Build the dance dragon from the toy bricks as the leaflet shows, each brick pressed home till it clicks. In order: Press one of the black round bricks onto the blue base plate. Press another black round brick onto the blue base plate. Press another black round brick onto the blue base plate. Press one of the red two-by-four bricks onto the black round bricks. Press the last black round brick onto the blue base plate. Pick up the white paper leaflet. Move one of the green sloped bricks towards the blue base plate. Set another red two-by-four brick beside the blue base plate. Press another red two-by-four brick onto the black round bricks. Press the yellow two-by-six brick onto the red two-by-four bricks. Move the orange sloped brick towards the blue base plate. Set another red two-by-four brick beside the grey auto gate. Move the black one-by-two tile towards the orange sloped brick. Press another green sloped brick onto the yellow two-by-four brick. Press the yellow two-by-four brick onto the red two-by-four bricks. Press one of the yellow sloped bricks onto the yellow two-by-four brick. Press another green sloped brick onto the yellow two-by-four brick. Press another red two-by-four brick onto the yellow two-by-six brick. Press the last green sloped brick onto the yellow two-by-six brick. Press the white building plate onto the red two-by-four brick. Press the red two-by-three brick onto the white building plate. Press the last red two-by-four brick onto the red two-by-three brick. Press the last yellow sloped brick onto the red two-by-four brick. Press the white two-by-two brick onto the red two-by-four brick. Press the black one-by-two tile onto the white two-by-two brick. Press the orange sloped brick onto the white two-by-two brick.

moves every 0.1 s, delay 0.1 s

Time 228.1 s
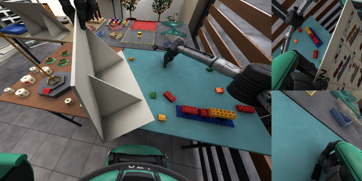C555 R552606390500600501526499597020t517522607i517571607m506543575r490540566l479539560e580545288 L466516313482598505406482529000t525459624i523446627m505457620r490457556l478458551e397512285 E503544

Ri500495500
Rt500501499i500495500
Rt500503499i500495500
Rt500501500i500499500
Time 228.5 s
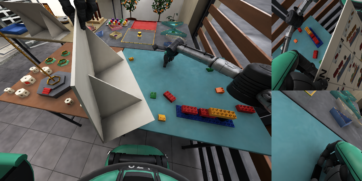C555 R552606390500600501526499597016t517524606i517566608m506543574r490540566l479539560e580545288 L466516313482598505406482529000t525459624i523446627m505457620r490457556l478458551e397512285 E503544

Rt500503499i501497498m500500499r500500499l500500499
Rt500504499i501496498m500500497r500500497l500500497
R501499500t500505499i501494498
R501497500t500505498m500500497r500500497l501500497
R500489500t500506498i501492497m500500497r500500497l501501498
